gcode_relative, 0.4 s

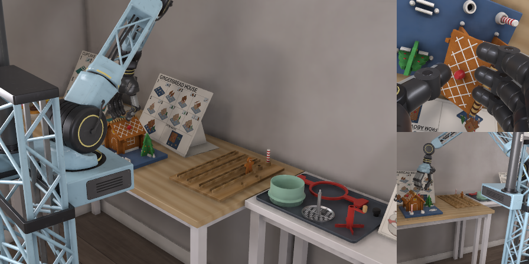R 520 526 196, -4 15 -99, -34 93 16, 27, tips 0 -26 176, 30 24 178, 0 24 178, -30 24 178. Camera -540 -1314 908, 58 73 -35, 79 -62 1

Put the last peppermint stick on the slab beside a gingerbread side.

G91 G1 X64.7 Y-70.4 Z-11.3 A-0.5 B-0.1 C0.3 S27.5
